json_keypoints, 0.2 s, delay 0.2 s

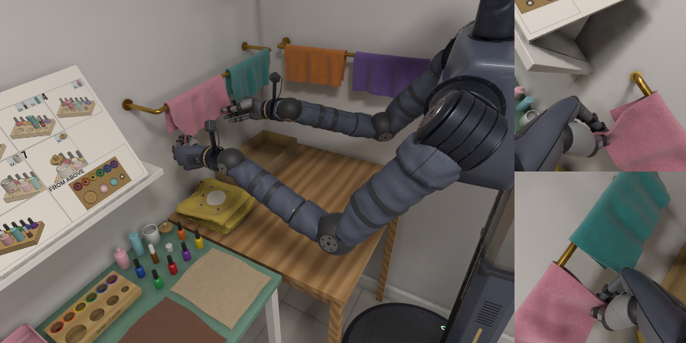R 734 -59 356, 80 59 -9, 57 -80 -15, 0, tips 16 38 125, 21 50 126, 5 49 125, -13 47 122, -28 49 109. L 753 135 346, 67 -74 -7, -72 -67 16, 0, tips 15 -38 125, 21 -51 126, 7 -50 126, -13 -46 122, -27 -49 110. Base. Camera 95 819 858, 43 -70 -58, -88 -47 -8
{"right": {"points": [637.3, -129.6, 366.5, 727.8, -50.8, 357.3, 739.3, -66.9, 354.2], "thumb": [15.9, 37.8, 124.6], "index": [21.4, 50.2, 125.6], "middle": [5.1, 49.2, 125.5], "ring": [-12.6, 47.2, 121.6], "little": [-27.6, 49.0, 108.7]}, "left": {"points": [672.0, 223.4, 354.2, 745.6, 128.3, 347.4, 760.0, 141.8, 344.3], "thumb": [15.4, -38.1, 125.2], "index": [21.2, -50.8, 125.8], "middle": [6.6, -50.5, 125.8], "ring": [-12.9, -46.5, 122.0], "little": [-27.5, -48.8, 109.6]}, "base": [0.0, 0.0, 0.000]}

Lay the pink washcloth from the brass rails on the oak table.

{"right": {"points": [607.6, -128.7, 379.8, 696.7, -49.7, 361.9, 708.0, -66.1, 357.5], "thumb": [21.3, 80.2, 99.9], "index": [17.9, 24.4, 111.7], "middle": [4.9, 36.8, 118.2], "ring": [-12.6, 48.0, 121.6], "little": [-27.7, 49.5, 109.2]}, "left": {"points": [641.9, 226.9, 372.1, 714.5, 132.1, 356.3, 728.5, 145.7, 351.8], "thumb": [21.0, -83.0, 98.7], "index": [18.2, -23.9, 111.8], "middle": [4.7, -37.9, 118.5], "ring": [-12.9, -46.4, 122.0], "little": [-27.7, -49.2, 109.5]}}
